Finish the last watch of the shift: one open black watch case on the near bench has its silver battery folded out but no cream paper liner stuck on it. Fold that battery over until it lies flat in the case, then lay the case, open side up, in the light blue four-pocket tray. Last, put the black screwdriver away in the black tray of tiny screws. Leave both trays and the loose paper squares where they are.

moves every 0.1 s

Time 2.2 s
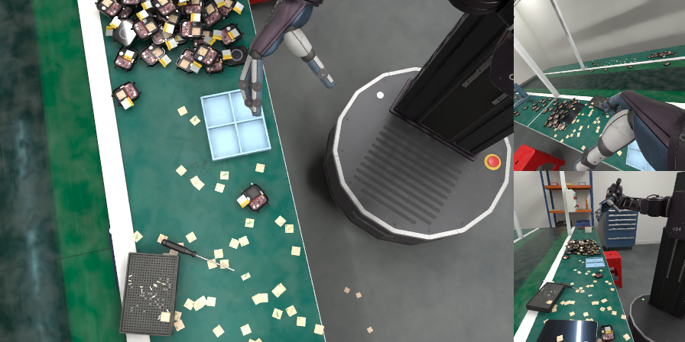C578 R508651306534556425406517470081t513490603i518589604m503590605r489590602l476588586e528640411

R501500499
Rm500499500
Ri498500500m500484499r500491501l500498501
Ri496500500m500463488r500464495l502480506
Ri496500500m501453468r502446473l505455497
Ri497500500m502464463r502456456l506448473
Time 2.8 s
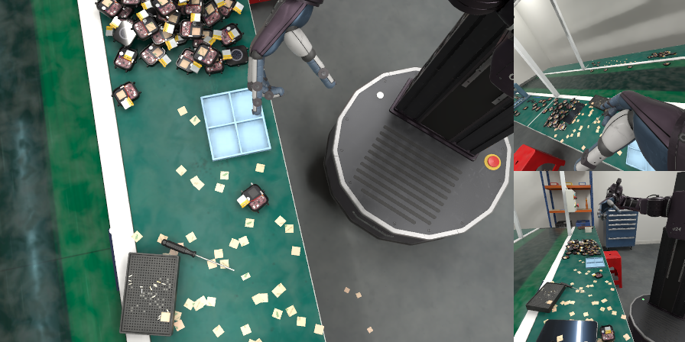C578 R509651306534556425406517470065t513490603i514589604m504545585r490543588l479555589e528640411

Rm502483472l504466460
Rm501496488
Rm500499494l500500487
Rm500500496r500500498l501500498
R500500498r500500498l500500498
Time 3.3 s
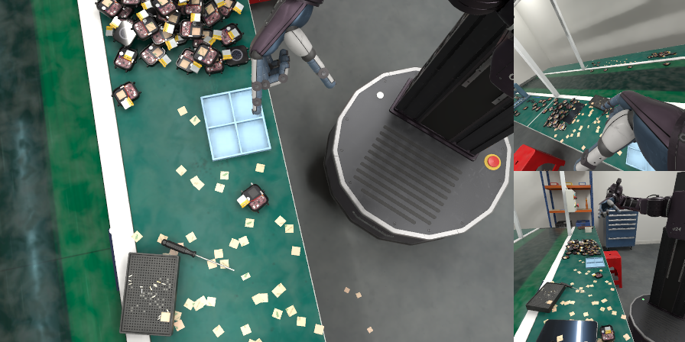C578 R508651306534556425406517470061t513489603i513589604m505537564r491533559l482532552e528640411

R498500497501499501500
R496499494503498503500r500500498l500500499e494495496
R493499490505496505500l500501499e488492490
R490499486506494507500e484491486
R488500482507492508500r500500499e480492482
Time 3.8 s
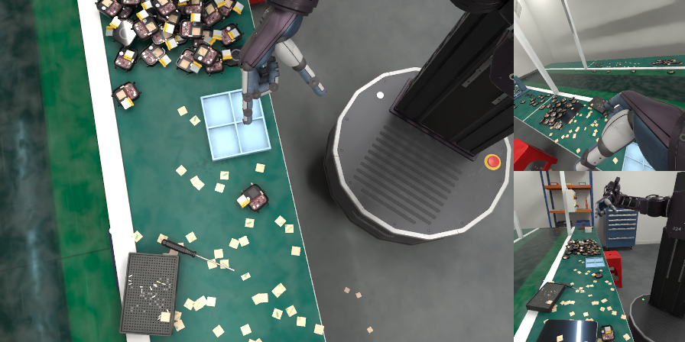C578 R505651303534563430407513466061t513489603i513589604m505537562r491533557l482533550e523637407

R487501479507491508500r500501499e477494477
R486503476507490507500e475497473
R485506473507489507500e474502471
R484511471506488505500e474509468
R483515471504488503500e476518468
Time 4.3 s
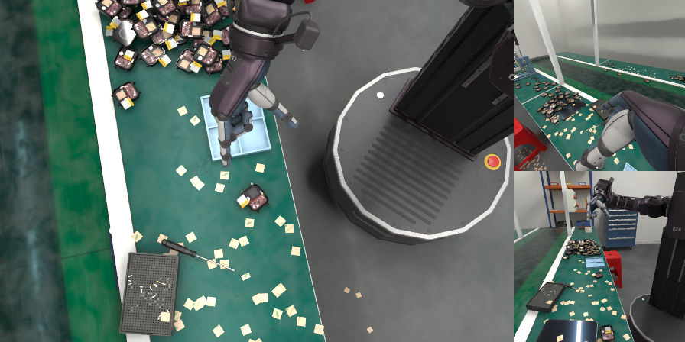C578 R497655290539575447415507448061t513489603i513589604m505537562r491534556l482533550e510638392

R483521474503489501500
R482526478502491500500
R481532484501493498500
R480538490501495495500
R480542498501497494500e499554484
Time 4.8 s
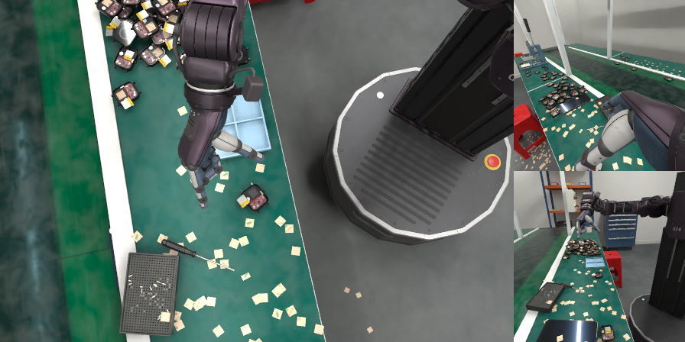C578 R487671282549575456424513436061t513489603i513589604m505537562r491534556l482533550e503649380

R481546505501499493500e504564487
R479554515501501491500e511565494
R480554522501503491500e515548502
R487543520501503494500e514532504
R492536518502503495500e512524504
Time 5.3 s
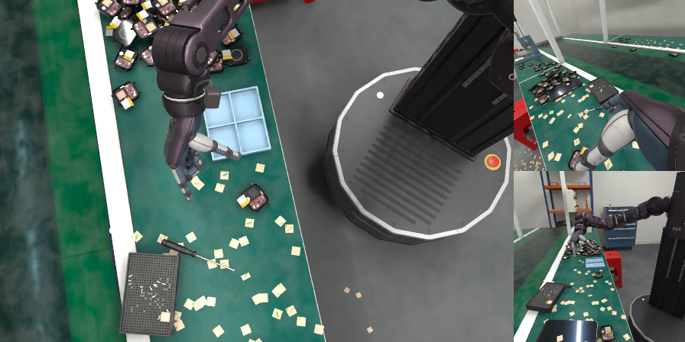C578 R479693289558568456425523438061t513489603i513589604m505537562r491534556l482533550e507674377

R495529516502502496500e510518504
R497519511501501497500e507512503
R499509506
hold
hold
hold
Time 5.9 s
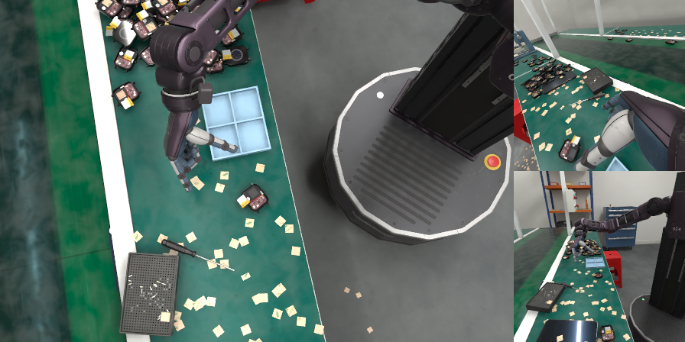C578 R478700293560567456425526439061t513489603i513589604m505537562r491534556l482533550e510679379

hold
hold
R502499499
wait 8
R505504497501500499500t500509501i500492501
R509508494503500499500t500512501i500489501
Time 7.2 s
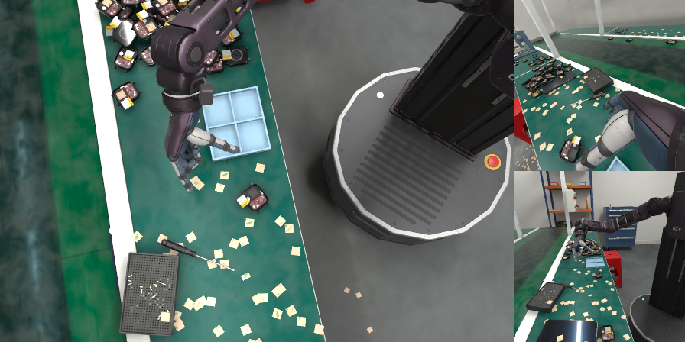C578 R478700293560567456425526439060t513490603i513589604m505537562r491534556l482533550e510679379

R512512492503499499500t500513501i500486501
R514513492504499499500t500505501i500494501
R515515491504499499500t500518500i500482500m500500498r500500498l501500499
R515514491504499499500t500506500i500494500m500500499r500500499l501500500
R515514491503499499500t501519498i501482498m500500498r500500498l500500499
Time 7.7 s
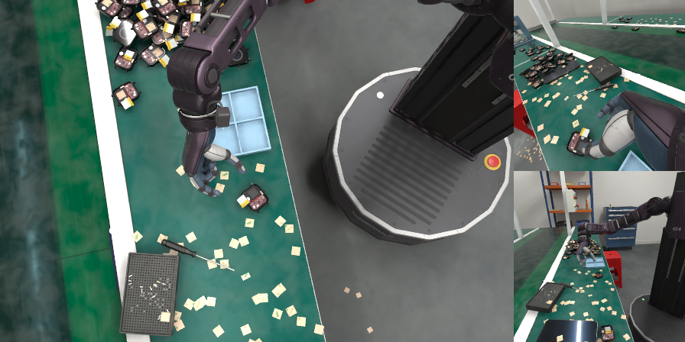C578 R485708289562568462427532440027t513511605i513566606m505537561r491534555l482533549e511681376

R514514491503499498500t500495499i500507499m500500501r500500501l500500501
R514515492504499498500
R513515493i499511500
R510514496502500500500m500500501
R506513499t500498500
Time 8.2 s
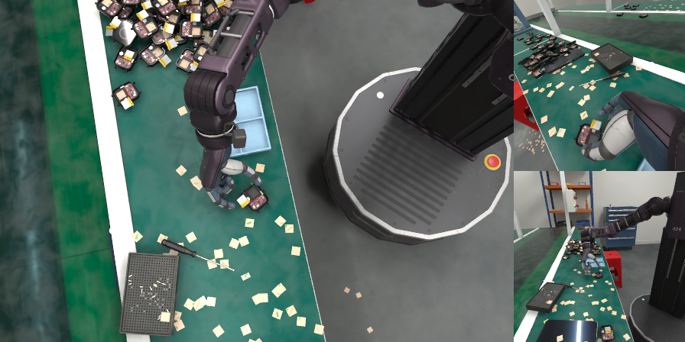C578 R492716285564569466429537441035t513507604i513572605m505537562r491534556l482533550e512685374

R504507502
R504502503
R505500503
R505499503
R504497502
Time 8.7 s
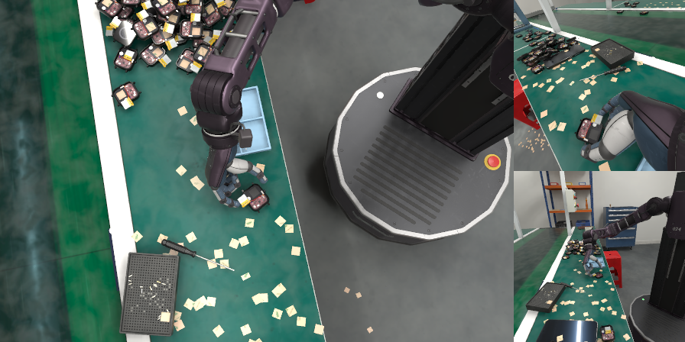C578 R493718286564569466428537441036t513506604i512572605m505537562r491534556l482533550e513685376

R504496502
R503495502
R503493502
R504492502
R505492503
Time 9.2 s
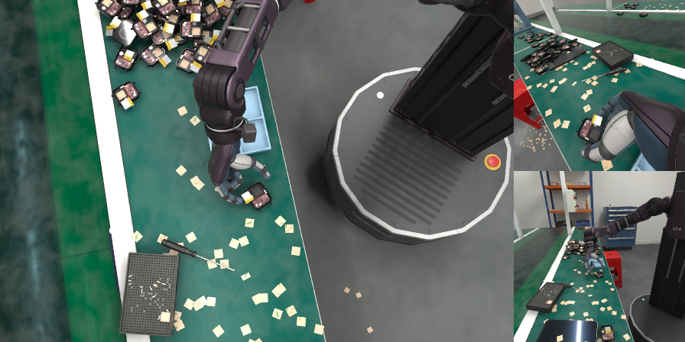C578 R495715288564569466428537441036t513506604i512572605m505537562r491534556l482533550e513684378

R507492505498499502500
R510493507496499504500
R512497509494500507500
R513500509493500508500
R513505509493500509500
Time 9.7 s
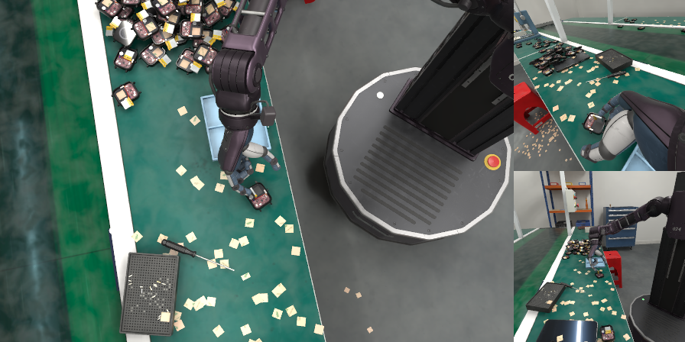C578 R499713292558572461426526438036t513506604i512572605m505537562r491534556l482533550e517683386

R511508508493500509500
R504505504494501509500
R496499498496503509500
R489496493498504510500
R486495490498504511500
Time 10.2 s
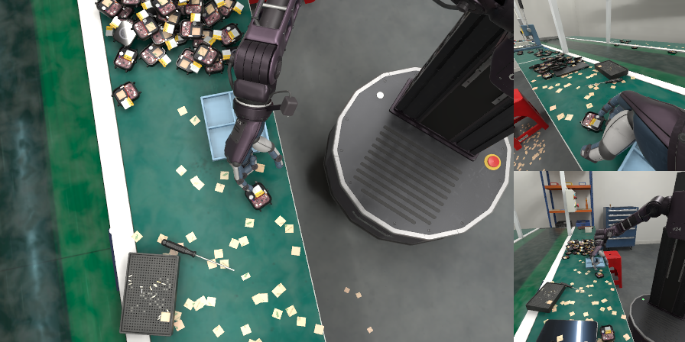C578 R499714292544576453421508439036t513506604i512572605m505537562r491534556l482533550e523687390

R487497491498503508500
R490500493499502505500
hold
R499501498
hold
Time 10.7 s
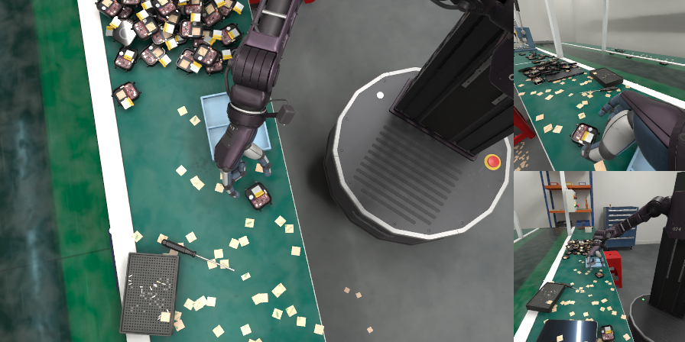C578 R495714290536579450419500441036t513506604i512572605m505537562r491534556l482533550e522689388

hold
hold
R502506498
R503512497500501500500t500506500i500494500
R504515496
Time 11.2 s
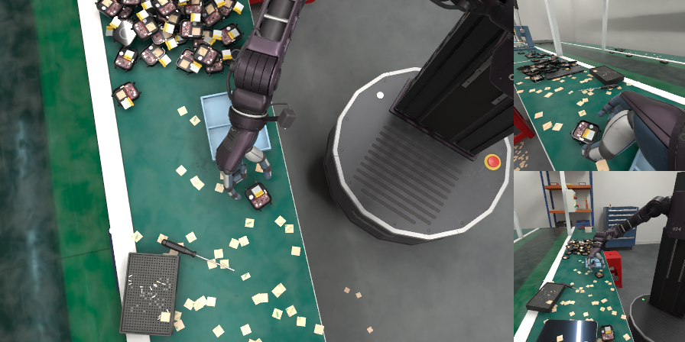C578 R495717289536579450419500442032t513508604i512569605m505537562r491534556l482533550e523690387

R504514495500501500500i500494500
R503509497t500504500i500495500
Rt500504500i500495500
Rt500504500i500495500
Rt500504500i500495500
Rt500501500i500499500
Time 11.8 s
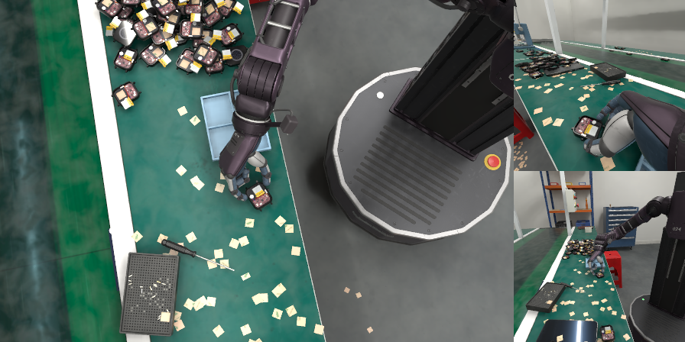C578 R496720288536579450418500442023t513514604i512562605m505537562r491534556l482533550e525693386

Rt500505499i501495499m500500499r500500499l500500499
Rt500510498i501491498m500500497r500500497l500500498
R500496499499501499500t500512498i501489498
R500489500496502498500t501511498m500500497l501500498
R497481506494506497500t501512498i501488498m500500497r500500498l501501498
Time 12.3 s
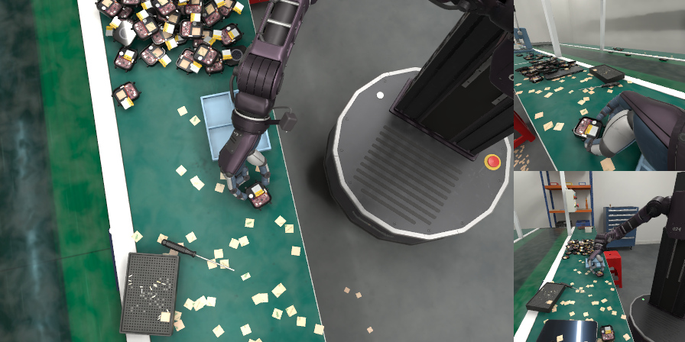C578 R496717288536576446417500444021t512516604i512561605m505537559r492534553l482533548e525693386

R492476517493510496500r500500498
R485478530494514496500m500500497r500500498l500500498
R479485541497516498500
R477495544501516500500m500500497r500500498l500500498
R478504541505515502500
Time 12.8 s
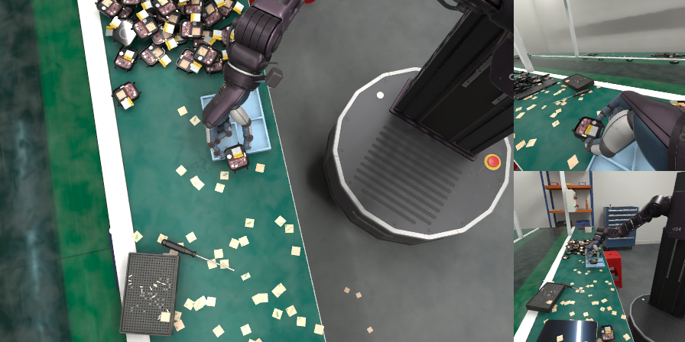C578 R486710306523572435406500467021t512515604i512561605m505537555r492534550l482534545e534692396

R482509532508512503500
R488511521508509502500m500501498r500501498l500501498
R493509511506505502500
R497505504504502501500
hold
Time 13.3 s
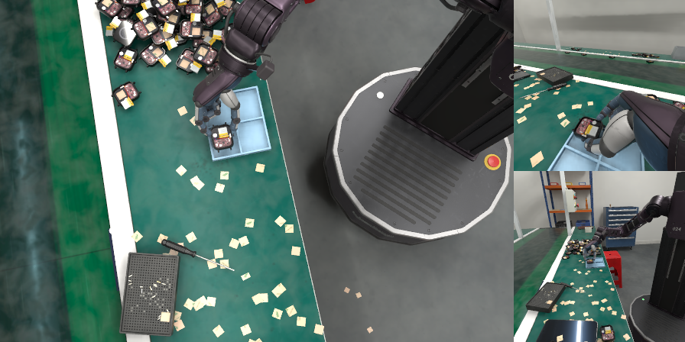C578 R481714314514579440403500477021t512515604i512561605m505538553r492535548l482535543e538692399

Rr500501499
hold
R501500499
R501503498503501501500
R501506498507501501500
R500507498509501501500
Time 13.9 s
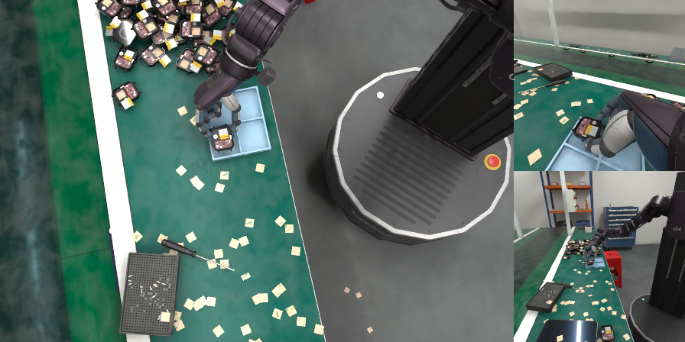C578 R481716314513582445402501478021t512515604i512561605m505538553r492536547l482535543e537692398

R500507498508501501500
R501505498507501501500
R501503499506501500500t501509499i502491498
Rt500503500i500497500
Rt500499500i500501500
